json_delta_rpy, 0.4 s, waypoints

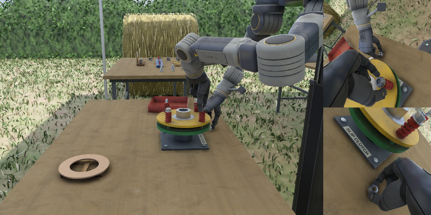R 318 -116 15, 0 0 -100, 94 35 0, 4, tips 17 34 124, 17 61 126, 7 45 62, -10 43 56, -22 42 51. L 385 62 156, 0 0 -100, 42 91 0, 15, tips 15 -26 124, 15 -68 126, 7 -44 74, -10 -41 66, -21 -39 59. Base. Camera 551 992 424, -2 -96 -28, -100 3 -1

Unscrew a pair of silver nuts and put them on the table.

{"right": {"position": {"x": 0.1, "y": -0.5, "z": -0.4}, "grip": 0.00, "thumb": {"thumb_x": 1.3, "thumb_y": 15.2, "thumb_z": -5.2}, "index": {"index_x": 1.8, "index_y": -16.2, "index_z": -5.3}, "middle": {"middle_x": -0.1, "middle_y": 0.1, "middle_z": 0.9}, "ring": {"ring_x": -0.2, "ring_y": 0.3, "ring_z": 0.4}, "little": {"little_x": 0.4, "little_y": 0.0, "little_z": 0.0}}, "left": {"position": {"x": -0.2, "y": -1.1, "z": 0.4}, "rotation": {"roll": -0.2, "pitch": 0.0, "yaw": -35.2}, "thumb": {"thumb_x": 0.0, "thumb_y": 0.5, "thumb_z": -0.1}, "index": {"index_x": -0.1, "index_y": -0.1, "index_z": 0.0}, "middle": {"middle_x": 0.0, "middle_y": 0.0, "middle_z": -0.1}, "ring": {"ring_x": 0.0, "ring_y": 0.0, "ring_z": 0.1}, "little": {"little_x": 0.2, "little_y": 0.0, "little_z": -0.6}}, "base": {"forward": 0.0, "left": 0.1, "turn_left": 0.0}}
